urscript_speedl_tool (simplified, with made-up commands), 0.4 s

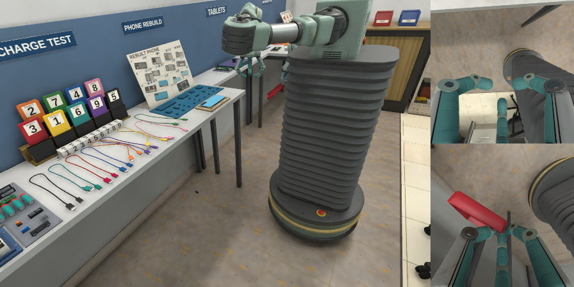R 438 559 1565, -17 99 2, -10 0 -99, 0, tips 0 -10 146, 5 4 146, -5 3 146. L 129 321 1027, 0 100 0, 10 0 99, 36, tips 0 26 133, 23 -13 133, -22 -13 133. Base. Camera 1310, -4 54 84, 100 8 0

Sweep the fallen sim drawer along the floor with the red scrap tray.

right: speedl(in_tool([0.100, 0.001, 0.058, -0.07, 0.20, -0.56]), a=5)
right: rq_move(210)
right: set_thumb([0.000, 0.010, -0.008])
right: set_index([-0.013, -0.008, -0.013])
right: set_middle([0.013, -0.008, -0.015])
left: speedl(in_tool([0.000, 0.000, 0.000, 0.00, 0.00, 0.00]), a=5)
left: rq_move(189)
left: set_thumb([0.000, 0.000, 0.000])
left: set_index([0.000, 0.000, 0.000])
left: set_middle([0.000, 0.000, 0.000])
set_base([0.000, 0.000, 0.000])
